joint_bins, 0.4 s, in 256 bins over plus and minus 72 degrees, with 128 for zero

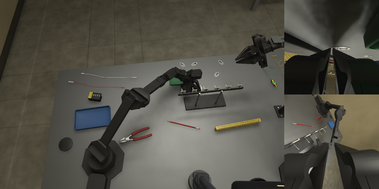R joints 19 30 54 66 89 35, 483 -128 311, -23 89 -40, 36 46 81, 12. L joints 35 56 54 56 59 -91, 494 -10 15, -14 -77 -63, 99 -17 -1, 4. Camera -143 178 1094, 47 11 -87, 11 -99 -7

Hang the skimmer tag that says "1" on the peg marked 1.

128 128 128 128 128 128 48 127 113 156 135 114 119 9
